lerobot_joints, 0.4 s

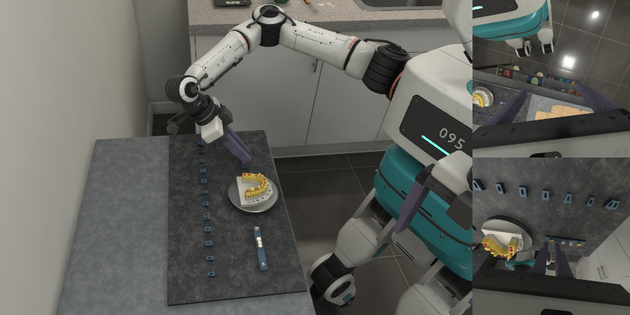R joints 103 64 -112 86 -59 104 46, 350 -363 904, -52 24 -82, -42 -91 0, 16. L joints 121 39 -82 115 124 -103 82, 322 137 1094, 0 0 -100, 0 100 0, 128. Torso joints 317. Camera 746 226 1584, -38 -61 -70, -86 51 3
{"right_j1.pos": 102.7, "right_j2.pos": 63.9, "right_j3.pos": -112.3, "right_j4.pos": 86.4, "right_j5.pos": -58.7, "right_j6.pos": 104.3, "right_j7.pos": 46.5, "right_grip.pos": 13, "left_j1.pos": 121.1, "left_j2.pos": 39.1, "left_j3.pos": -82.3, "left_j4.pos": 115.5, "left_j5.pos": 124.3, "left_j6.pos": -102.9, "left_j7.pos": 82.0, "left_grip.pos": 100, "t1.pos": 317.2}

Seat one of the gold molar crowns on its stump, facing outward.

{"right_j1.pos": 101.7, "right_j2.pos": 63.9, "right_j3.pos": -112.3, "right_j4.pos": 86.2, "right_j5.pos": -58.6, "right_j6.pos": 103.1, "right_j7.pos": 46.9, "right_grip.pos": 13, "left_j1.pos": 121.1, "left_j2.pos": 39.1, "left_j3.pos": -82.3, "left_j4.pos": 115.5, "left_j5.pos": 124.3, "left_j6.pos": -102.9, "left_j7.pos": 82.0, "left_grip.pos": 100, "t1.pos": 317.3}
